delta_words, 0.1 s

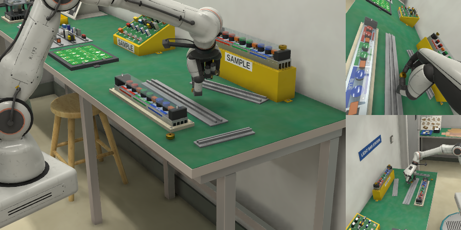R 60 643 1669, 1 100 1, -2 -1 100, 8, tips 25 45 154, 25 86 156, 9 62 91, -14 58 81, -31 58 73. Base. Camera 688, -1 39 92, 100 3 0

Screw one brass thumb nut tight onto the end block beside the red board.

R left 46 up 10 away 28 ccw 2 tipleft 1 close 8t500504499i501497498m500502498r499502498l500501499 B500500500
